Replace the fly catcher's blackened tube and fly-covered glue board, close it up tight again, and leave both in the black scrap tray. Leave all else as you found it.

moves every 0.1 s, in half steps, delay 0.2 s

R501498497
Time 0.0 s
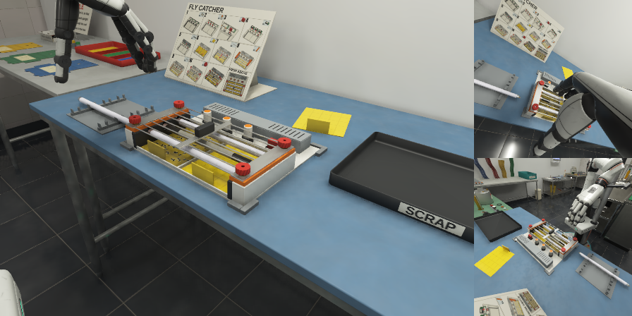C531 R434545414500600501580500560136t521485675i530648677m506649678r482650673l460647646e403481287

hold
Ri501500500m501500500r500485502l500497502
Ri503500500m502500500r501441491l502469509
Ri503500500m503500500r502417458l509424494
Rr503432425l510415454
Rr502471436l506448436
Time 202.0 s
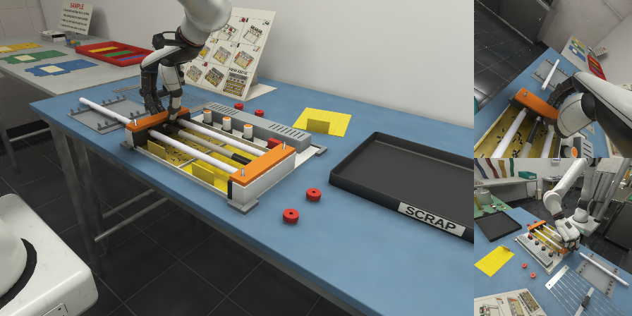C531 R455580442498600502424497565031t521540676i534593678m509593677r486557588l470557579e430469351

R499480498
R501476497t501515496r500501496l500501497
R501474497
R501474497
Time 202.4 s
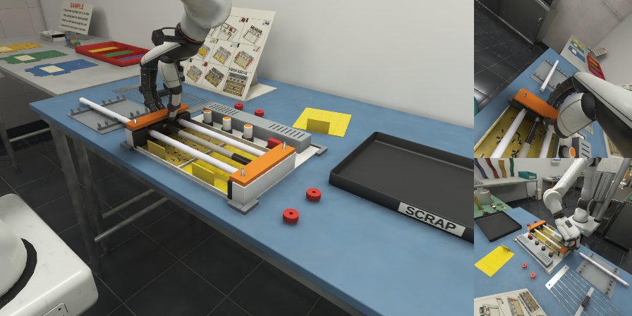C531 R455577442498600502424497565031t521540676i534592678m509593677r486558583l470558575e429468350

R501478497r499502499l500501499
R499484498
R499492498
Rr500502499
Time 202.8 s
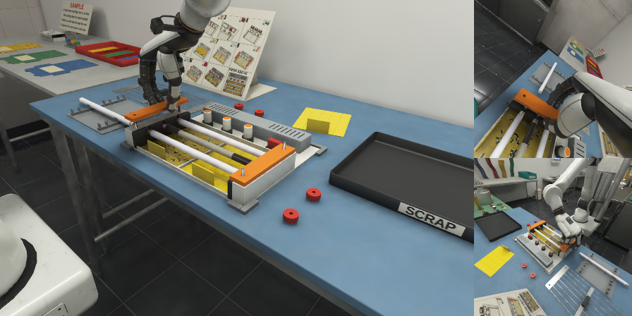C531 R455572442498600502424497565031t521540676i534592678m509593678r486559580l469559573e428468349

hold
hold
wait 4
R501484497
R504468500500504500500
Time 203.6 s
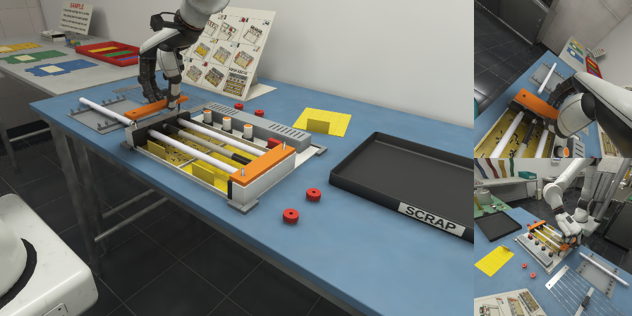C531 R455571442498600502424497565031t521540676i534592678m509593678r486561579l469560572e428467349

R518458508500514500500
R533460518500526500500
R543472524500532500500
R546488525500534500500
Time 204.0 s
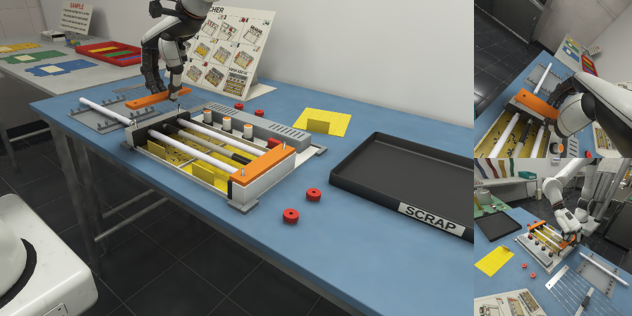C531 R458565444498600502429497570031t521540676i534592678m509593678r486561579l469560572e427467347

R547498527502536499500
R547500527502538499500
R547498527501538497500
R547498527501536497500
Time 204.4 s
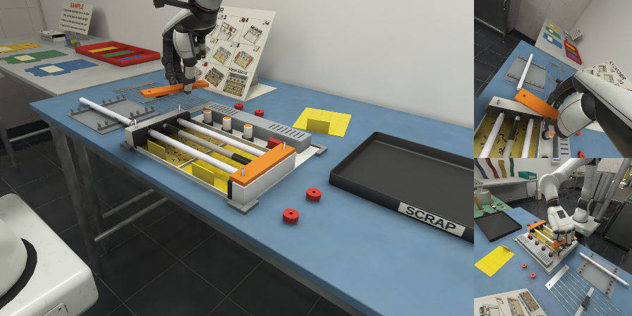C531 R468563450497600502450497586031t521540676i534592678m509593678r486561579l469560572e428467347

R547498527503536496500
R548498526503538496500
R547498527503536496500
R547498527503536496500
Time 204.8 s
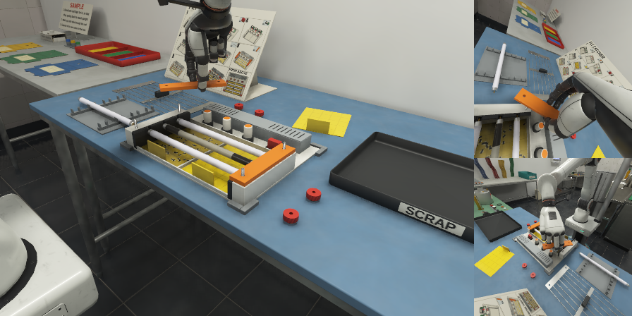C531 R479563456498600502476497597031t521540676i534592678m509593678r486561579l469560572e429468348

R547498527501538497500
R547498527501536497500
R545500528501536497500
R545500528501536497500
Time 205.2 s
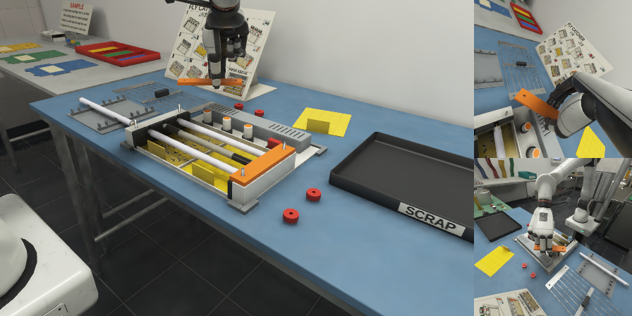C531 R489562462499600503503498600031t521540676i534592678m509593678r486561579l469560572e431469351

R547498527503536496500
R548498526502536495500
R547500527500536496500
R546504529501538497500
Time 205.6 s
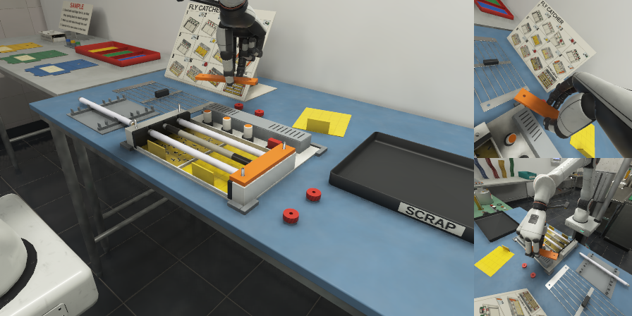C531 R500563468499600503530498595031t521540676i534592678m509593678r486561579l469560572e433471355

R546514529503536496500
R544524526502534495500
R534552520500528496500
R523576512501518497500
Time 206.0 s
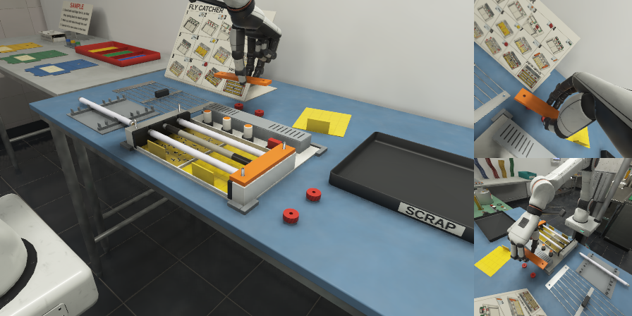C531 R510565475500600503555497583031t521540676i534592678m509593678r486561579l469560572e436475361

R512580505501508497500
R502562499
R498544496
R498532496
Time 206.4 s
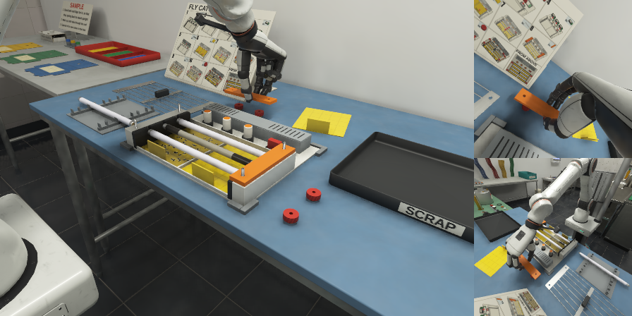C531 R515580478501600503564497576031t521540676i534592678m509593678r486561579l469560572e440480368

R499520498
R499516498
hold
hold
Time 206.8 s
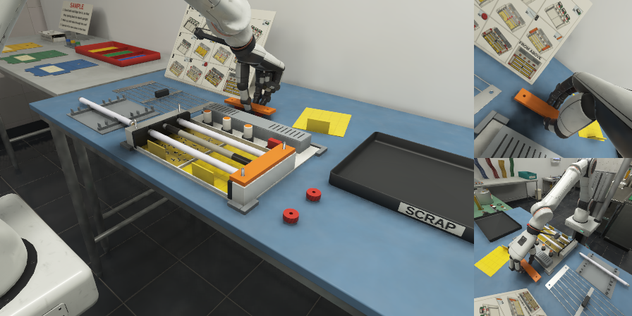C531 R514586478502600503564497577031t521540676i534592678m509593678r486561579l469560572e441482370

hold
R501500497
hold
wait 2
Rt501508498i499495499m499496499
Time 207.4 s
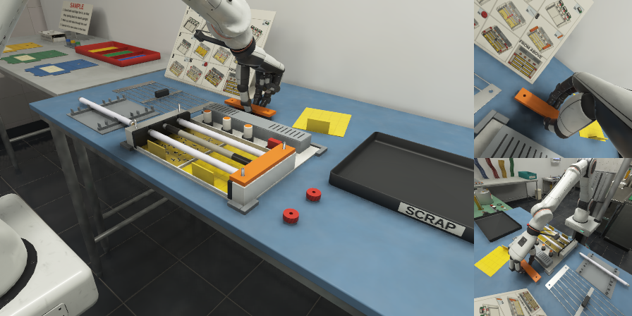C531 R515587478502600503564496577032t521540676i534592678m509593678r486561579l469560572e441482370

Rt499500500i500499500m500499500
Rt500499500i500501500m500501500
Rt500499500i500502500m500502500
Rt500499500i500503500m500503500
R499496498t500498500i500503500m500503500
R499482498t500492500i500508500m500508500r500497504l501497503
R499464498r500496505l500498504
R501436497r500497509l501497508
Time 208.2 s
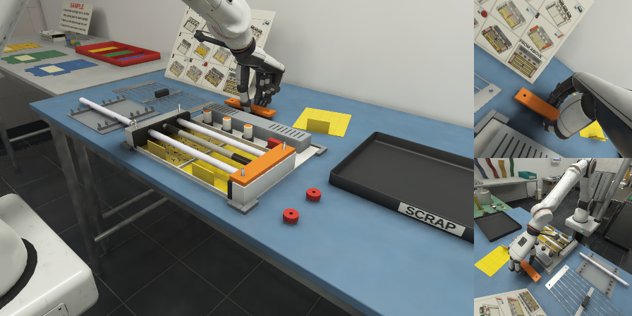C531 R515587477502600503564497577037t521537676i534596678m509596678r486561579l469560572e441482370

R500412491500504500500r500499507l500499505
R500406470500514500500r500499505
R499420448500524500500r500500503l501500502
R498448430500532500500r500500503l501500502
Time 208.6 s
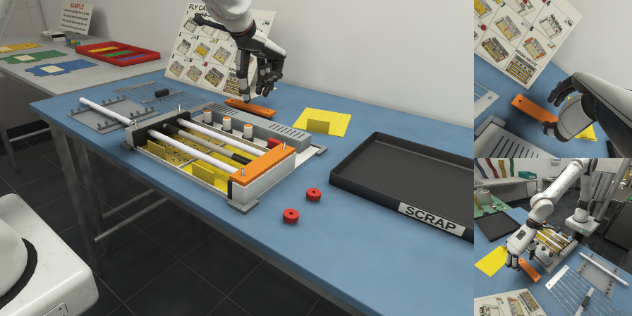C531 R514575477502600503565496576051t521530676i534603678m509603678r486557588l469556580e439479366

R498474421497536499500r500500503l501500502
R498492419496536500500i499500500l500500503
R498496421497536499500
R498500421497538499500r500500501l500499502
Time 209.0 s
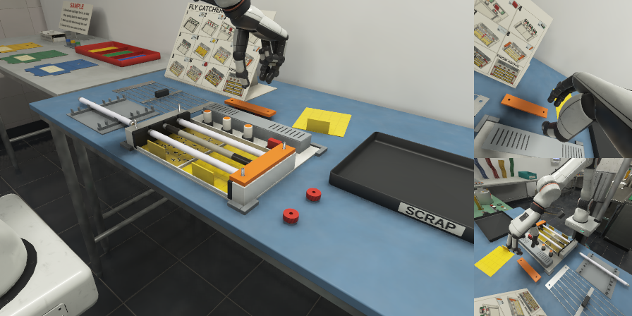C531 R514563463503600504580495559052t521530676i534603678m509603678r486557592l470556582e431471356

R498500421496536500500
R499500420496536500500
R498500419496538500500
R497500420497538499500
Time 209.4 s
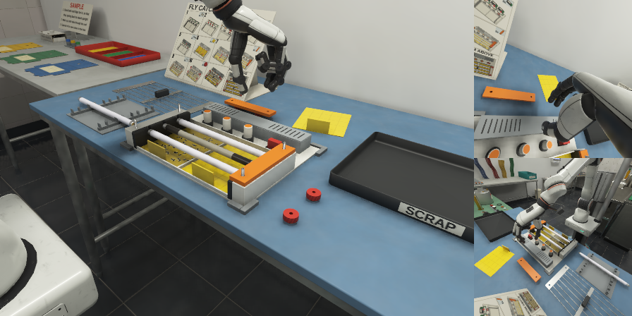C531 R514563446503600503593496535052t521530676i533603678m509603678r486557594l469555585e426467348

R497500420497538499500
R498500421496536500500
R499500420496536502500
R498500419496536502500
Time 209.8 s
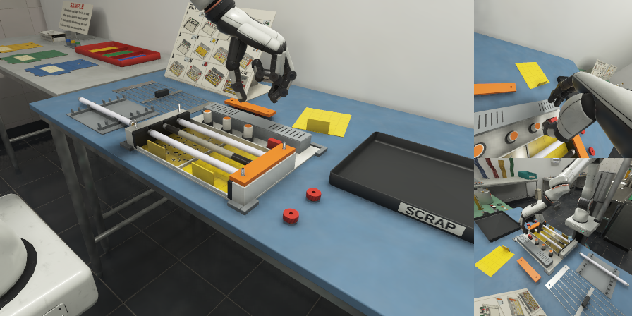C531 R513563429504600502600496507052t521530676i533603678m509603678r486557594l469555585e421465342

R497500420496536500500
R498500421496538500500
R499502420496538502500
R499500420498536501500
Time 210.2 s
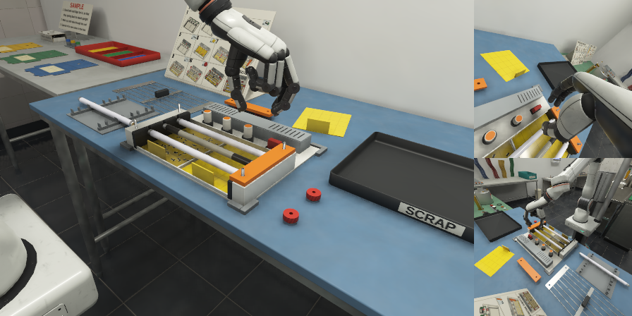C531 R513563412504600500598496480052t521530676i533603678m509603678r486557594l469555585e418463337

R497502420498538501500
R498504421496538500500
R499514423496536500500
R498540442498526501500
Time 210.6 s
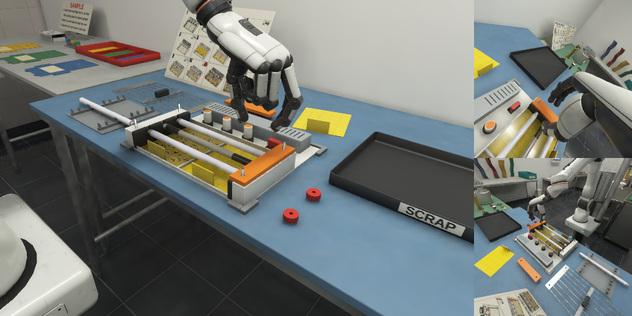C531 R513563395503600500589497454052t521530676i533603678m509603678r486557594l469555585e416463333

R498562463498516501500
R499562482496508502500
R499548494
R499534498
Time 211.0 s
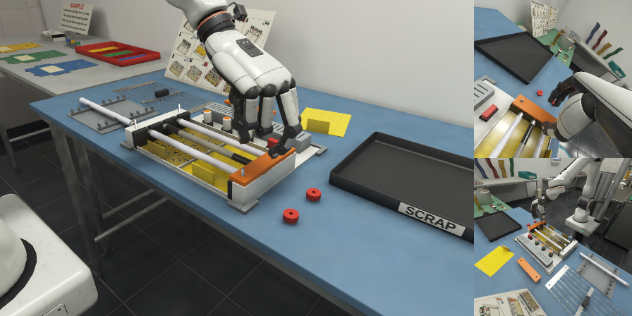C531 R512571382503600499577497437052t521530676i533603678m509603678r486557594l469555585e417463333

R499524498
R499512498
hold
hold
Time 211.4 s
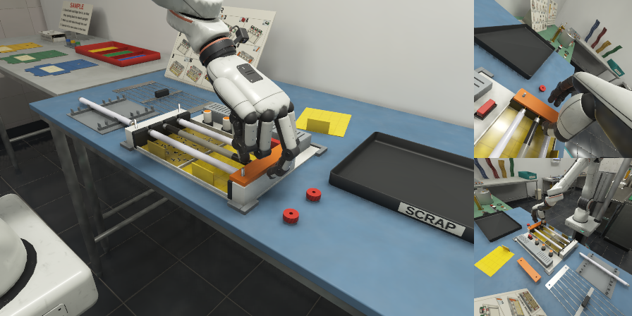C531 R512579382502600497577497436052t521530676i533603678m509603678r486557594l469555585e421464337

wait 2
R499498503501500497500t501505500i500494500m500494500
R498498505t501510500i500488500m500489500
Rt500511501i500487500m500488500
R500500500500502500500t500510501i500494500m500495500
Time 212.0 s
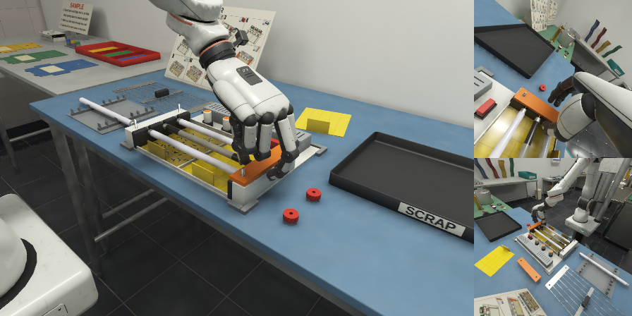C531 R512579382503600498577496436049t521531676i533601678m509602678r486557594l469555585e421464337

Rt500499500
Rt501505497i500495498m500497498r500501498l501500499
Rt501511496i499492497m499493497r500500496l501501496
Rt502517495i499491497m499492497r500500496
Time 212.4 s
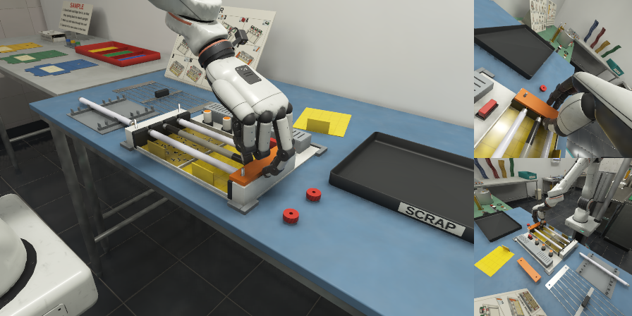C531 R512579382503600498576496435033t521538678i534593679m509593678r486557594l469555585e421464337

Rr500500496l501501496
Ri499491498r500500496l501501496
R499494498r500500496
R499490498r500501496l500501497
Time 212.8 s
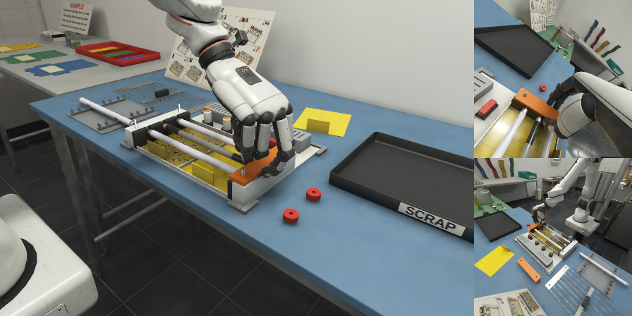C531 R512580382503600498576496435031t522539676i534591678m509592677r486557589l470556581e421464337

R500484500r499501496l500501497
R500478500
R499474498r499501496l500501497
R499474498
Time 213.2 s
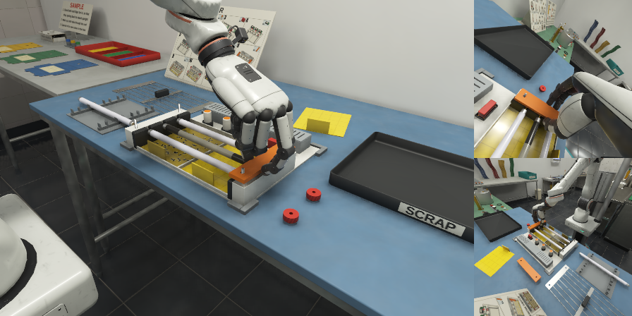C531 R512578382503600498576496435031t522539676i534591678m509592677r486558584l470558576e420463337

R500478500
R500482500r500502499l500501499
R500488500
hold
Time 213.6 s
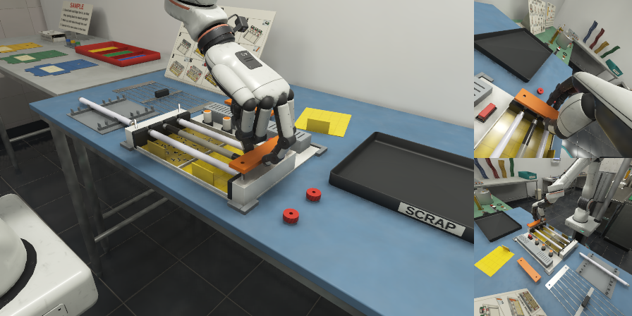C531 R512573382503600498576496435031t522539676i534591678m509592677r486558581l469559573e419463335

R499500498r500502499
hold
hold
hold
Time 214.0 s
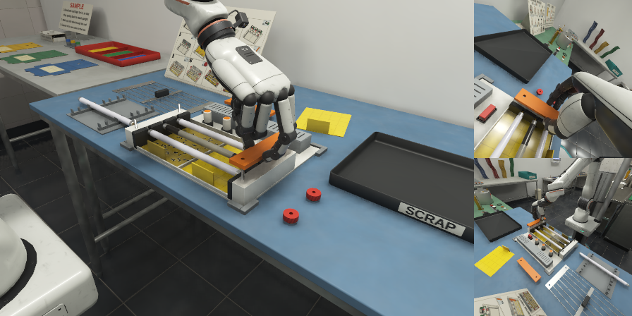C531 R512571382503600498576496435031t522539676i534591678m509592677r486560580l469560573e418463334

R501484497
R505468493
R525458470
R544462448
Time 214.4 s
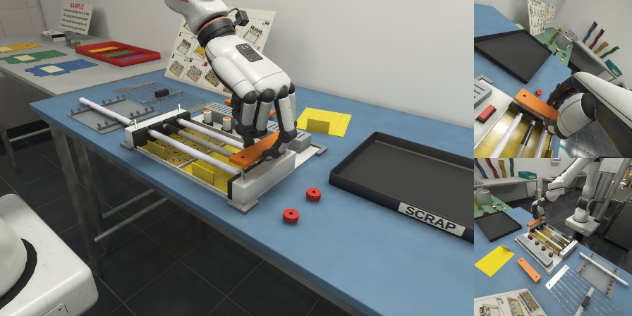C531 R513569382503600498576496435031t522539676i534591678m509592677r486561579l469560572e418463334

R562482429
R564512426
R550550441
R530580463
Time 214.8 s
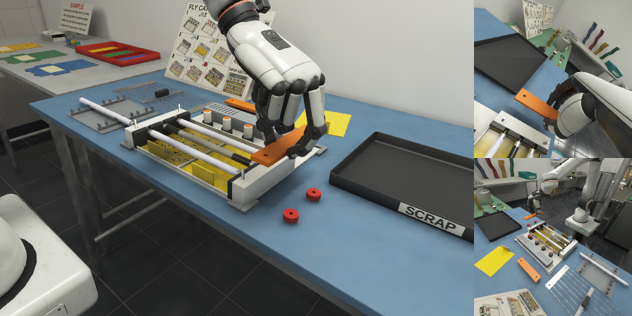C531 R523564370502600498576497435031t522539676i534591678m509592677r486561579l469560572e417462331

R512584484
R502570495
R497548499
R496534500
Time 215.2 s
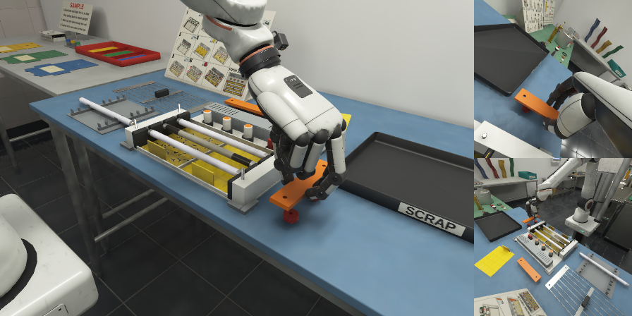C531 R529580363502600498576497435031t522539676i534591678m509592677r486561579l469560572e424464334

R498522501
R499518498
hold
hold
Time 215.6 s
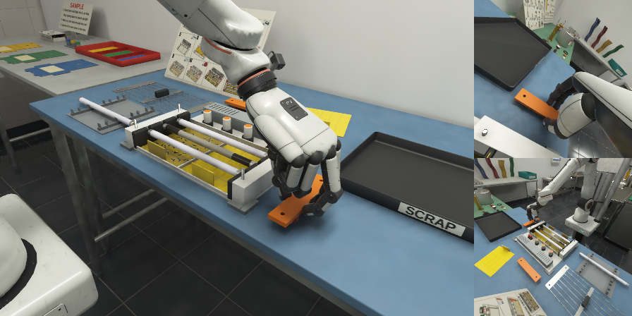C531 R529587363503600497576496435031t522539676i534591678m509592677r486561579l469560572e428465336

R498500501
hold
hold
R499500498t501515497m500493498
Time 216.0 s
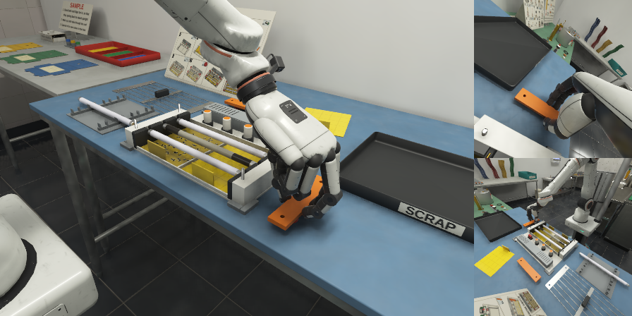C531 R529588363503600497576496435031t522539676i534591678m509592677r486561579l469560572e428465337

Rt501507499i499495499m500497499
Rt500500499i500501500m500501500
Rt500499500
Rt500499500i500502500m500502500
Rt500498500i500502500m500502500
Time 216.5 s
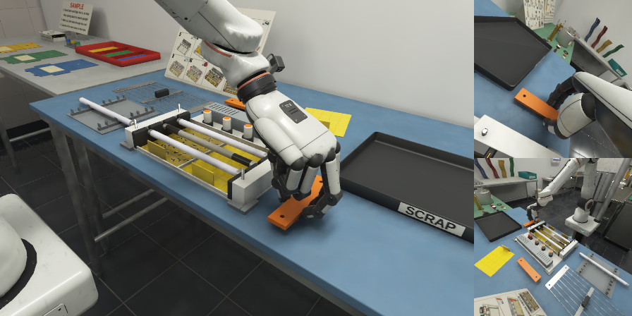C531 R529588363503600498576496435033t522538676i534592678m509593678r486561579l469560572e428465337

R500498500t500497500i500503500m500503500
R500486500t500493500i500509500m500508500r500500504l500500503
R499472498t500495500r500499506l501497507
R499462498r500498505l502495506
R499456498r500497508l501497506
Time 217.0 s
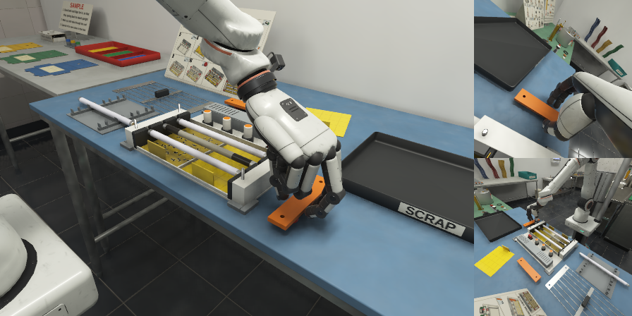C531 R529586363503600498576496435046t521532676i534599678m509599678r486561582l469560574e428465336

R500454500t500500501l500500504
R500454500r500498506l500501504
R500454500r500500503l501500503
R500452500r500500502
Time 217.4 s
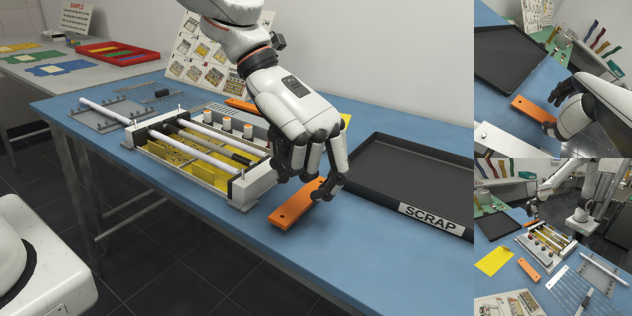C531 R529577363503600498576496435050t521531677i534602678m509602678r486558591l469556582e423464334

R499454498
R500456500
R500462500
R499472498
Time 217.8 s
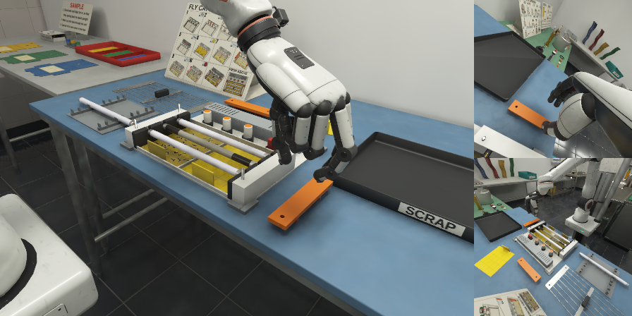C531 R529567363503600498576496435050t521531677i534602678m509602678r486557593l470556584e419463331

R499486498
hold
hold
hold
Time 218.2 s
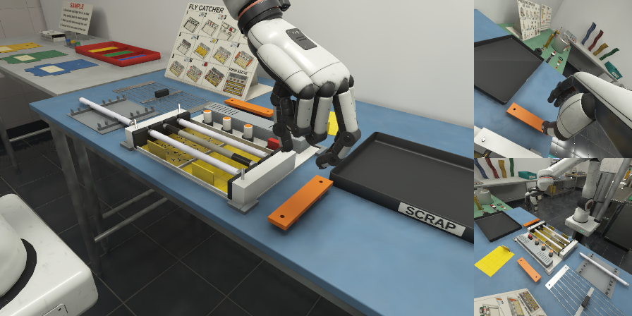C531 R529562363503600498576496435050t521531677i534603678m509602678r486557593l470556584e417462330

hold
B499497500
B495490500
B490479500
B484467500
B480458500
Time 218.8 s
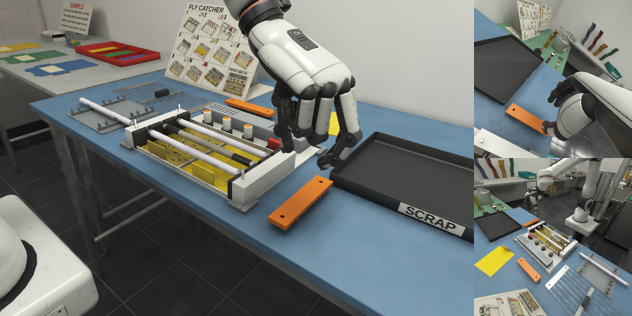C531 R530562362503600497576496435050t521531677i534602678m509602678r486557593l470556584e418462328

B477450500
B475446500
B473443501
B473444501
